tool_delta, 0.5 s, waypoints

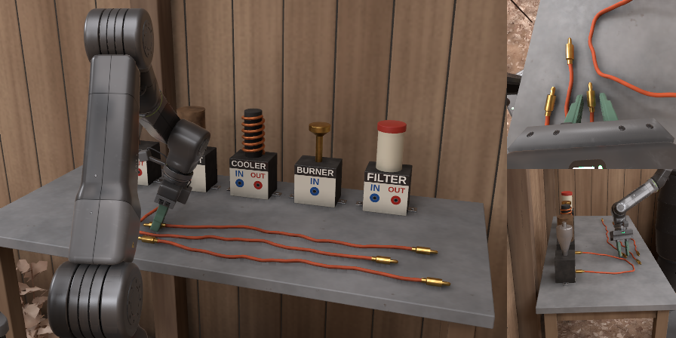R -235 574 1266, -40 92 2, 6 0 100, 30. Base. Camera 589, 0 33 94, 100 1 0

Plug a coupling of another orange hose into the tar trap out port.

R501500497500500500470 B500500500
